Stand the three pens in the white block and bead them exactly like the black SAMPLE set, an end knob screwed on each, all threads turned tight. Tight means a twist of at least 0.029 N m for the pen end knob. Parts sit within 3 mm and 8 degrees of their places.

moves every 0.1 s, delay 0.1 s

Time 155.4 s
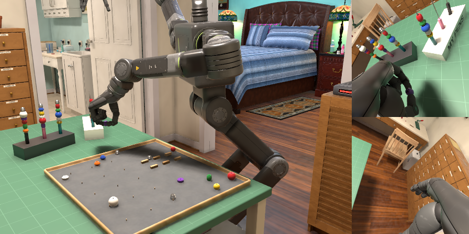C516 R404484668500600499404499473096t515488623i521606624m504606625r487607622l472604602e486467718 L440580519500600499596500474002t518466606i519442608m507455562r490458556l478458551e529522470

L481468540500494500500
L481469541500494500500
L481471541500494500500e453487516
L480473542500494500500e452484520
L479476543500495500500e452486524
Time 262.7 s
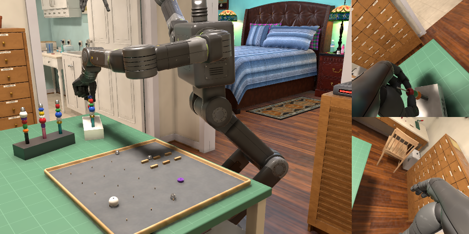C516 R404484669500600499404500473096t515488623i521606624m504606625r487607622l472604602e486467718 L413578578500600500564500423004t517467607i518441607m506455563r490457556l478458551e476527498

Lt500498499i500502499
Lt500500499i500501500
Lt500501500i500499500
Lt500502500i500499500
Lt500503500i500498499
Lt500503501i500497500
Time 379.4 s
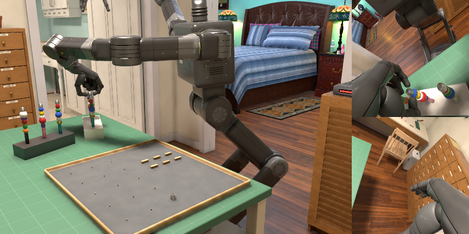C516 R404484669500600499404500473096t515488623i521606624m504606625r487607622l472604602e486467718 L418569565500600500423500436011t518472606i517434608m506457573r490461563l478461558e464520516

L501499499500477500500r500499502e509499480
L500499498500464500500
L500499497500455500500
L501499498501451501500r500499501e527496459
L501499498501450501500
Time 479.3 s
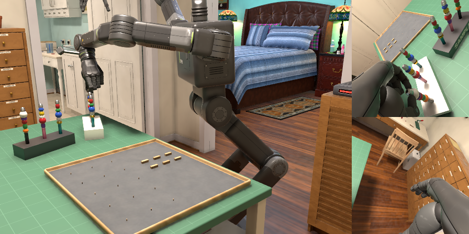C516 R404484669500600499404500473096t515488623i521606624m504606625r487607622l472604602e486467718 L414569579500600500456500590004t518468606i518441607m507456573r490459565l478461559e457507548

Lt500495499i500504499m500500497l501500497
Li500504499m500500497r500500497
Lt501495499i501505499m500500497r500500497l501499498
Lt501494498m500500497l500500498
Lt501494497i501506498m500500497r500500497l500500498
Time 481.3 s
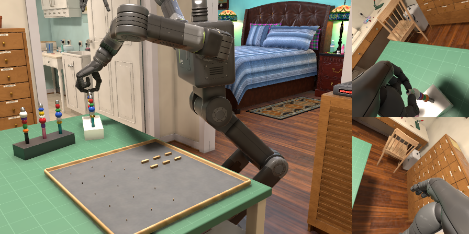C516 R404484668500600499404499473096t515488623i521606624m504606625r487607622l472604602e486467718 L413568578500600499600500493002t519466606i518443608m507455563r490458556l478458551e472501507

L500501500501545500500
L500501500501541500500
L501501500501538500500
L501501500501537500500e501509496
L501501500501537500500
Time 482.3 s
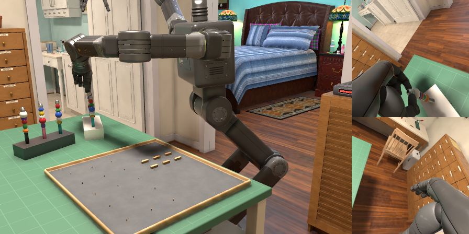C516 R404484669500600499404500473096t515488623i521606624m504606625r487607622l472604602e486467718 L412568579499600499500499400002t519466606i518442608m507455563r490458556l478458551e469518506

L502501500500554499500
L503501500500554499500t498492496r500499499e478503553
L503501500500553499500
L503501499500545499500
L503501499499534500500
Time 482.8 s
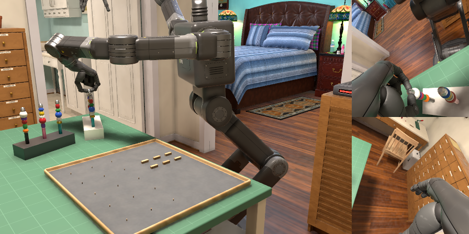C516 R404484669500600499404500473096t515488623i521606624m504606625r487607622l472604602e486467718 L413568580500600501420500440002t518466606i518442608m507455563r490457556l478458551e458521532

L502501498499521500500
hold
hold
hold
L501499499500500500500
hold
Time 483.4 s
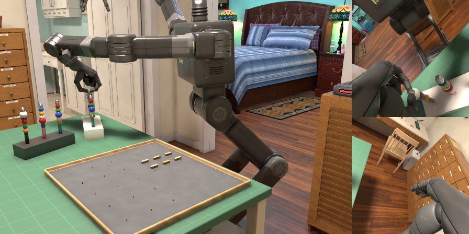C516 R404484669500600499404500473096t515488623i521606624m504606625r487607622l472604602e486467718 L413568580500600501411500455002t518466606i518442608m507455563r490457556l478458551e457520537

hold
hold
L501499499
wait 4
Lt500496498i501504498
L502501499t501500500i500501500
Lt500501500i500499500
Lt500502500i500498500
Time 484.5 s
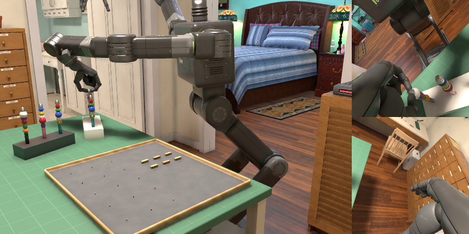C516 R404484669500600499404500473096t515488623i521606624m504606625r487607622l472604602e486467718 L413568580500600501411500455003t519466606i518442608m507455563r490457556l478458551e457520537

L501501499t499502500i500498500
Lt499503500i499497500
Lt499508500i499490500m500501504r500502504l501502502
Lt499508501i499489499m500502507l500501503
Lt499505500i499493499m500501509r500502507l501502506
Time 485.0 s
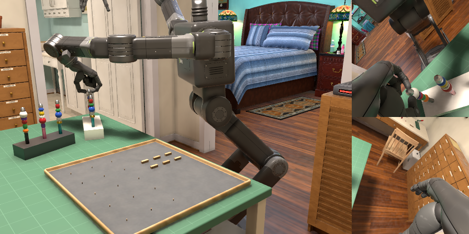C516 R404484669500600499404500473096t515488623i521606624m504606625r487607622l472604602e486467718 L413569579500600501411500455013t518473606i517434608m507456565r490458558l478459552e457521537

Li500498500l500500504
Li500501500m499499504r500500503l500500502
Lr500500502l500500502
L502495499m500500502r500500502
L501489499r500500502
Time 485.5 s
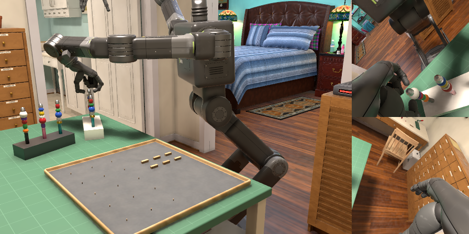C516 R404484669500600499404500473096t515488623i521606624m504606625r487607622l472604602e486467718 L413569579500600501411500455017t517476606i517430608m506456573r490459564l478460557e457520537

L505481498499498500500r500500502l501500501
L513475497499495500500
L520472494500491500500
L525472492501487500500l500501501e512488459
L528472492501484500500
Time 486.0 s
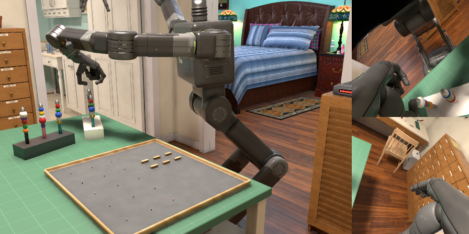C516 R404484669500600499404500473096t515488623i521606624m504606625r487607622l472604602e486467718 L419558578499600500415499447017t517476606i517431608m506457574r490459566l479460559e460515525

L528473492500483500500
L528474493500483499500
L528475493501484499500
L527477493501485499500
L525480493501488499500
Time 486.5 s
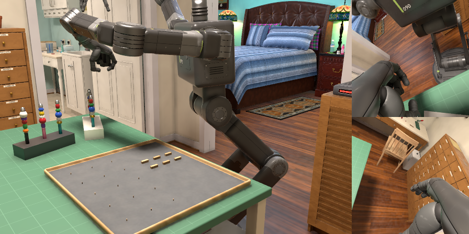C516 R404484669500600499404500473096t515488623i521606624m504606625r487607622l472604602e486467718 L433544575499600500434499424017t517476606i517431608m506457574r490460566l478461560e470510506

L519485495500492500500e513490483
L513491497500496500500
L507497498
hold
hold
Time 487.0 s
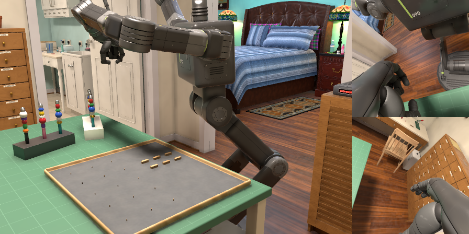C516 R404484669500600499404500473096t515488623i521606624m504606625r487607622l472604602e486467718 L440539574499600500442500418017t517476606i517431608m506457574r490460566l478461560e474508501

L500499499500499500500
L501499499
hold
hold
hold
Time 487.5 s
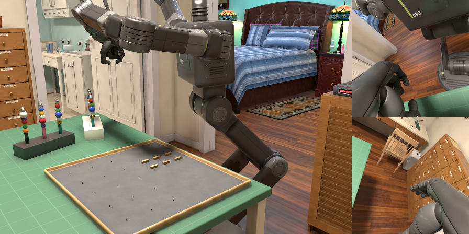C516 R404484669500600499404500473096t515488623i521606624m504606625r487607622l472604602e486467718 L440539574500600500443500418017t517476606i517431608m506457574r490460566l478461560e474508501

hold
hold
hold
hold
hold
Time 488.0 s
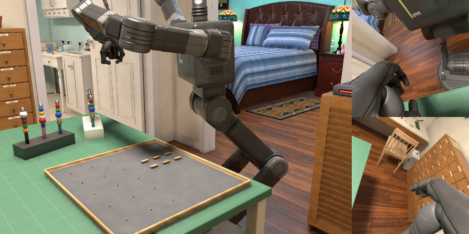C516 R404484669500600499404500473096t515488623i521606624m504606625r487607622l472604602e486467718 L440539574500600500443500418017t517476606i517431608m506457574r490460566l478461560e474508501

hold
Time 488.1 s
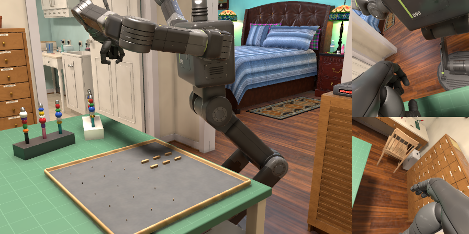C516 R404484669500600499404500473096t515488623i521606624m504606625r487607622l472604602e486467718 L440539574500600500443500418017t517476606i517431608m506457574r490460566l478461560e474508501

hold
hold
hold
hold
hold
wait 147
done
